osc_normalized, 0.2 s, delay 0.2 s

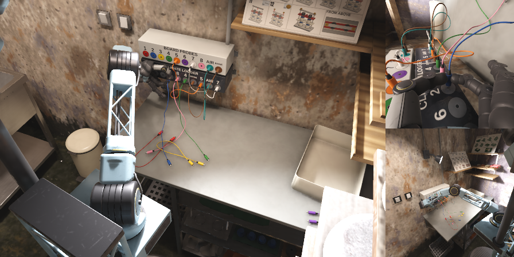R 809 325 238, 33 -85 -40, -7 40 -91, 5, tips 0 -17 156, 30 95 176, 0 11 160, -30 94 177. Base. Camera -249 -486 1239, 59 37 -72, 52 -85 -2

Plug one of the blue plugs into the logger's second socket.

[0.013, 0.016, 0.008, 0.004, -0.023, 0.031, 1.00, 0.000, 0.000, 0.000, 0.000, 0.000, 0.000, 0.000, 0.000, 0.000, 0.000, 0.000, 0.000, 0.000, 0.000, 0.000]
